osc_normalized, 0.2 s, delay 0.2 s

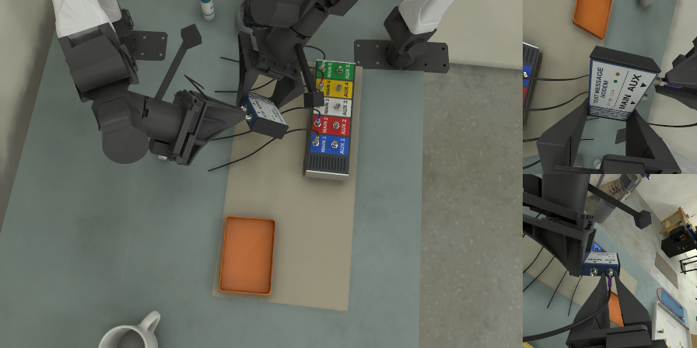R 307 -21 228, 1 84 -54, 60 42 67, 15. L 265 6 165, 38 -50 -78, -1 -85 53, 60. Camera 614 36 929, -29 -2 -96, -5 100 -1

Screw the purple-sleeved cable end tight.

[-0.014, -0.010, 0.006, 0.005, -0.382, 0.237, 0.28, 0.000, 0.000, 0.000, 0.000, 0.000, 0.000, -0.32]
